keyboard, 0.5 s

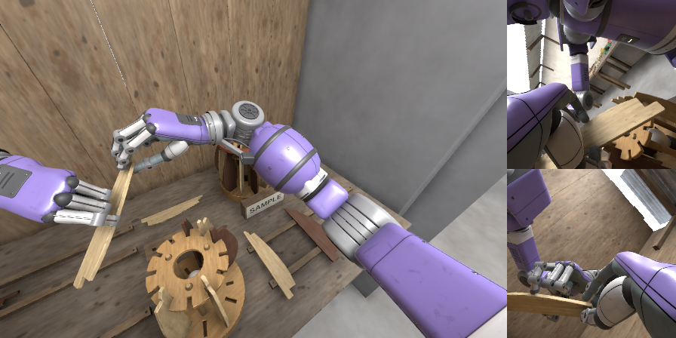R -206 202 255, -79 52 -33, -40 -84 -37, 11, tips 15 34 125, 24 60 126, 6 60 126, -10 40 65. L -224 257 184, 48 82 30, -84 33 43, 24, tips 17 -20 107, 17 -74 108, 6 -45 63, -10 -43 56. Base. Camera 556, 0 64 77, 100 0 0

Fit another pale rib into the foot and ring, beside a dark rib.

R> a3 f3 s1 x11 thumb 0 9 -2 index 0 -5 -1 middle 0 -4 -1 L> x15
